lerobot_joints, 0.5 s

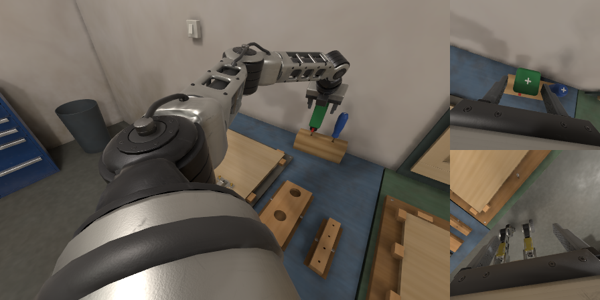R joints 100 47 -85 118 -78 98 -108, 369 -162 1049, 0 0 -100, 0 -100 0, 110. L joints 97 57 -104 56 74 -58 44, 606 569 1002, 45 36 -82, 62 -78 0, 69. Torso joints 421. Base. Head 72 39. Camera 66 81 1305, 24 74 -63, 95 -31 0
{"right_j1.pos": 100.3, "right_j2.pos": 47.1, "right_j3.pos": -84.9, "right_j4.pos": 118.1, "right_j5.pos": -77.8, "right_j6.pos": 97.8, "right_j7.pos": -107.9, "right_grip.pos": 100, "left_j1.pos": 97.0, "left_j2.pos": 57.4, "left_j3.pos": -103.7, "left_j4.pos": 55.6, "left_j5.pos": 74.2, "left_j6.pos": -58.4, "left_j7.pos": 43.6, "left_grip.pos": 63, "t1.pos": 420.6, "forward.pos": 0.0, "left.pos": 0.0, "turn_left.pos": 0.0, "pan.pos": 72.1, "tilt.pos": 38.9}

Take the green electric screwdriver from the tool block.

{"right_j1.pos": 100.3, "right_j2.pos": 47.1, "right_j3.pos": -84.9, "right_j4.pos": 118.1, "right_j5.pos": -77.8, "right_j6.pos": 97.8, "right_j7.pos": -107.9, "right_grip.pos": 100, "left_j1.pos": 90.7, "left_j2.pos": 52.3, "left_j3.pos": -101.9, "left_j4.pos": 44.7, "left_j5.pos": 77.3, "left_j6.pos": -53.1, "left_j7.pos": 38.8, "left_grip.pos": 63, "t1.pos": 420.7, "forward.pos": 0.0, "left.pos": 0.1, "turn_left.pos": 0.0, "pan.pos": 72.0, "tilt.pos": 38.9}
